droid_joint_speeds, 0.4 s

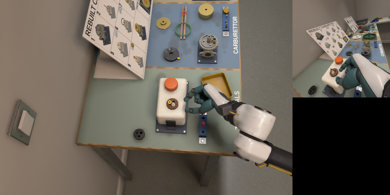R joints 22 54 107 31 -58 90, 601 -464 974, 66 40 -63, 56 -83 5, 8, tips 15 31 124, 15 64 126, 6 44 74, -10 40 66, -22 39 60. Torso joints 242. Base. Camera 433 -139 1815, 31 -30 -90, -84 -52 -12

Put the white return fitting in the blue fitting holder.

[0.19, -0.39, 0.00, -0.59, -0.33, 0.36, 0.91, 0.000, 0.000, 0.000, 0.000, 0.000, 0.000, 0.000, 0.000, 0.000, 0.000, 0.000, 0.000, 0.000, 0.000, 0.000, 0.000, 0.000, 0.000, 0.000]
